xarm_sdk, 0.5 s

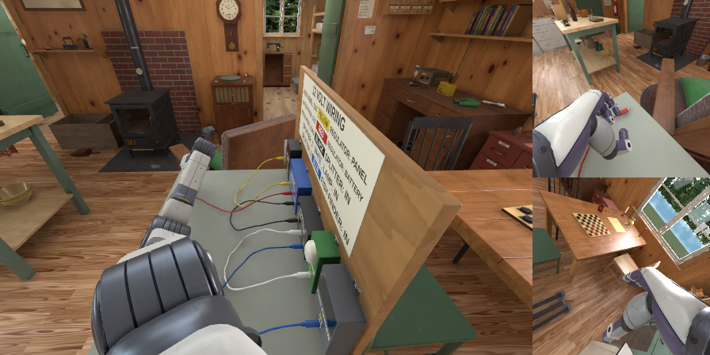R 428 -489 496, 0 0 -100, 100 0 0, 96, tips 15 -12 123, 21 106 124, 4 106 125, -13 107 122, -28 104 102. L 277 898 68, 37 35 -86, 70 -71 1, 15, tips 17 -26 106, 17 -68 108, 6 -43 74, -10 -40 66, -21 -39 59. Base. Head 58 35. Camera 96 75 580, 43 69 -57, 85 -53 0
right.set_servo_cartesian([428.2, -488.7, 496.4, 180.0, 0.0, 89.9])
right.set_gripper_position(850)
right.move_thumb(14.9, -12.0, 123.1)
right.move_index(21.1, 105.6, 124.2)
right.move_middle(3.9, 106.3, 125.3)
right.move_ring(-12.5, 106.7, 121.6)
right.move_little(-28.1, 104.4, 102.2)
left.set_servo_cartesian([276.8, 898.1, 67.5, 179.6, -30.7, 44.7])
left.set_gripper_position(131)
left.move_thumb(16.9, -26.1, 106.5)
left.move_index(17.2, -68.5, 107.9)
left.move_middle(6.1, -43.2, 74.1)
left.move_ring(-10.2, -40.2, 65.9)
left.move_little(-21.3, -38.6, 59.2)
base.move(0.0, 0.0, 0.0)
head.move(58.0, 35.0)

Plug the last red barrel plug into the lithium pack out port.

right.set_servo_cartesian([428.5, -488.7, 496.6, 180.0, 0.0, 89.9])
left.set_servo_cartesian([239.5, 924.6, 35.5, 179.8, -31.3, 59.9])
left.set_gripper_position(127)
left.move_thumb(17.5, -26.8, 106.8)
left.move_index(17.2, -69.0, 107.7)
left.move_middle(6.1, -43.3, 74.3)
left.move_ring(-10.4, -40.5, 66.0)
left.move_little(-21.0, -38.6, 59.2)
